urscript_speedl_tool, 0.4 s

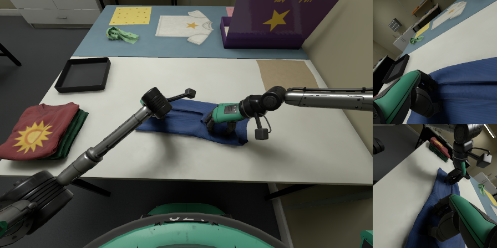R 116 499 290, -2 100 1, -97 -2 25, 31, tips 15 24 124, 21 70 126, 4 70 125, -13 71 122, -28 72 109. L -101 500 370, 0 100 3, 38 3 -92, 31, tips 16 -24 124, 21 -70 125, 4 -70 125, -12 -71 122, -28 -73 109. Base. Head 0 51. Camera 1298, 0 84 54, 100 0 0

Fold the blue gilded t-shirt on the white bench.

speedl(in_tool([0.022, 0.015, 0.000, 0.00, -0.01, 0.25]), a=5) # right
rq_move(173) # right
set_thumb([0.000, 0.000, 0.000]) # right
set_index([0.000, 0.000, 0.000]) # right
set_middle([0.000, 0.000, 0.000]) # right
set_ring([0.000, 0.000, 0.000]) # right
set_little([0.000, 0.000, 0.000]) # right
speedl(in_tool([0.016, -0.035, 0.001, 0.01, 0.01, 0.25]), a=5) # left
rq_move(176) # left
set_thumb([-0.002, -0.001, 0.000]) # left
set_index([0.000, 0.000, 0.000]) # left
set_middle([0.000, 0.000, 0.000]) # left
set_ring([0.000, 0.000, 0.000]) # left
set_little([0.000, 0.000, 0.000]) # left
set_base([0.000, 0.000, 0.000])
set_head([0.00, 0.00])
